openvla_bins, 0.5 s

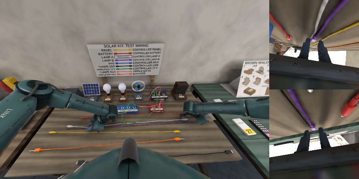R 466 195 597, 76 45 47, -7 -66 75, 25. L -280 235 557, -76 55 35, 13 66 -74, 22. Base. Camera 569, 0 -75 -66

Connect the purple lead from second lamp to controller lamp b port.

130 135 134 128 127 129 58 127 134 133 128 128 128 51 128 128 128
